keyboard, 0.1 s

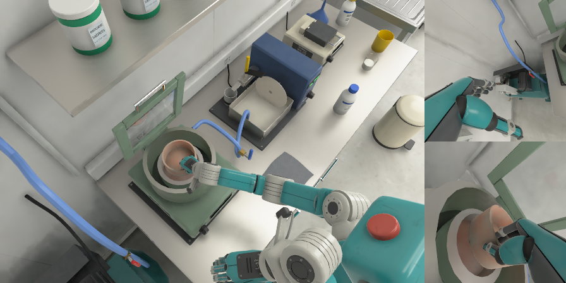R -92 971 399, -15 98 14, -73 -20 66, 0, tips 11 26 81, 14 34 83, 3 29 79, -9 29 80, -18 32 72. L 45 547 53, 0 100 0, 100 0 6, 63, tips 10 8 81, 14 -69 82, 3 -70 83, -8 -70 80, -19 -69 68. Camera 1209, 0 89 46, 100 0 0

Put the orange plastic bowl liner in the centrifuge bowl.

R> f12
